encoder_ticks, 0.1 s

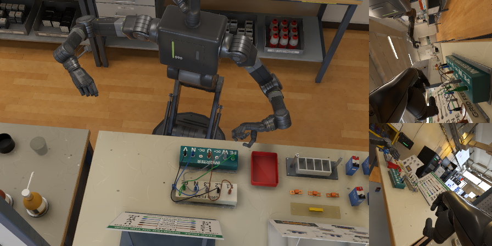R joints -20 70 40 113 121 -67 -44, 356 -350 253, 24 34 -91, 52 74 42, 10, tips 18 29 107, 17 65 108, 6 43 74, -10 40 66, -21 39 60. L joints -14 32 35 116 109 -77 -125, 364 322 155, 87 -30 -39, 24 95 -20, 14, tips 17 -26 106, 17 -67 108, 7 -43 74, -10 -40 66, -21 -39 60. Torso joints 369. Base. Camera 1265 312 1716, -51 -14 -85, -27 96 1
1816,2843,2500,3338,3420,1287,1546,10,18,29,107,17,65,108,6,43,74,-10,40,66,-21,39,60,1887,2412,2446,3372,3288,1177,626,14,17,-26,106,17,-67,108,7,-43,74,-10,-40,66,-21,-39,60,369,0,0,2048

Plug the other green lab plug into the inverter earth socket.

1816,2842,2500,3339,3420,1288,1545,10,18,28,107,17,66,108,6,43,73,-10,40,66,-21,39,60,1889,2464,2457,3400,3285,1204,797,14,17,-25,106,17,-67,108,6,-43,73,-10,-40,66,-21,-39,60,369,0,0,2048
